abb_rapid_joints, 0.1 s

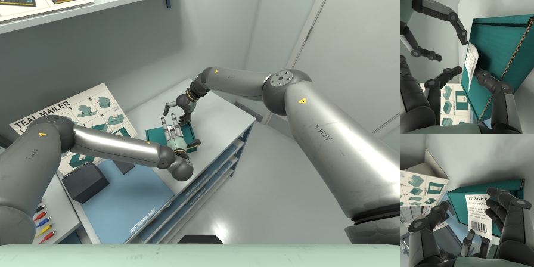R joints 89 -3 -126 44 -23 42 -106, 680 128 989, -2 60 -80, 4 -80 -60, 70, tips 0 -44 145, 23 44 147, 0 43 147, -23 44 147. L joints 71 27 -116 109 -21 -97 148, 579 118 968, 90 24 -37, -33 -21 -92, 19, tips 0 19 145, 23 -103 129, 0 -17 147, -23 -101 131. Torso joints 842. Base. Head 0 52. Camera 132 1 1562, 61 0 -79, 0 -100 0
T_ROB_R: MoveAbsJ [89.4,-3.3,-126.0,43.8,-23.2,42.2,-106.5], vmax, fine, tool0;
T_ROB_R: g_MoveTo 69.9;
T_ROB_R: Set_thumb [0.0,-44.4,145.2];
T_ROB_R: Set_index [23.0,43.5,147.3];
T_ROB_R: Set_middle [0.0,43.2,146.7];
T_ROB_R: Set_ring [-23.0,43.6,147.0];
T_ROB_L: MoveAbsJ [71.2,26.6,-116.2,109.5,-20.7,-97.1,147.6], vmax, fine, tool0;
T_ROB_L: g_MoveTo 18.7;
T_ROB_L: Set_thumb [0.0,19.4,145.0];
T_ROB_L: Set_index [23.0,-102.6,129.1];
T_ROB_L: Set_middle [0.0,-17.0,146.5];
T_ROB_L: Set_ring [-23.0,-100.5,131.1];
Set_torso [842.2];
Set_base [0.0,0.0,0.0];
Set_head [0.0,52.0];

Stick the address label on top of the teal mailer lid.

T_ROB_R: MoveAbsJ [88.2,-5.3,-125.9,42.8,-23.0,41.0,-105.8], vmax, fine, tool0;
T_ROB_R: g_MoveTo 69.2;
T_ROB_R: Set_thumb [0.0,-44.1,145.2];
T_ROB_R: Set_index [23.0,43.1,147.3];
T_ROB_R: Set_middle [0.0,43.5,146.7];
T_ROB_R: Set_ring [-23.0,43.9,147.0];
T_ROB_L: MoveAbsJ [71.0,26.6,-116.0,109.4,-20.7,-97.1,147.5], vmax, fine, tool0;
T_ROB_L: Set_thumb [0.0,19.3,145.0];
T_ROB_L: Set_index [23.0,-102.9,128.9];
T_ROB_L: Set_middle [0.0,-16.5,146.4];
T_ROB_L: Set_ring [-23.0,-103.2,128.4];
Set_base [-0.1,0.1,0.0];
